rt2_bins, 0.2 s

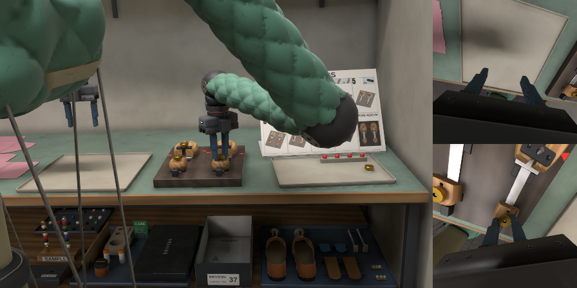R 692 -113 82, 0 0 -100, 81 -59 0, 25. L 626 326 173, 0 0 -100, 30 -95 0, 70. Base. Camera -509 -623 507, 88 38 -29, 38 -92 -5

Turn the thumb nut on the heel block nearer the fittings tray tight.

0 128 127 128 128 128 38 255 128 128 128 128 128 128 93 128 128 128
